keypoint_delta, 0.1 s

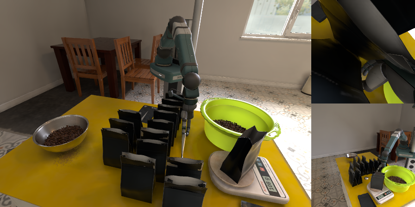R 145 454 526, -19 65 -74, 31 75 58, 27, tips 15 26 124, 21 68 125, 4 68 125. Camera 487, 1 50 87, 100 -3 0

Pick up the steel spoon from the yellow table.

R497500489499500500499500499t500500500i500500500m500500500
